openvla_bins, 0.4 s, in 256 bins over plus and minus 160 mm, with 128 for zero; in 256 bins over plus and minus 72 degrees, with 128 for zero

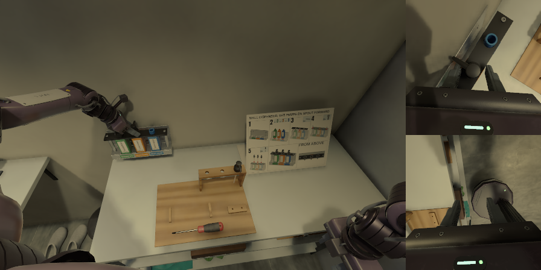R 342 318 494, 5 67 74, 11 73 -67, 50. L -305 -21 823, 39 40 83, 56 61 -56, 46. Base. Head 16 47. Camera 809, 0 -68 -73

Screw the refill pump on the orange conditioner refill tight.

128 128 128 128 128 128 116 128 129 128 128 91 89 107 128 128 128 128 128
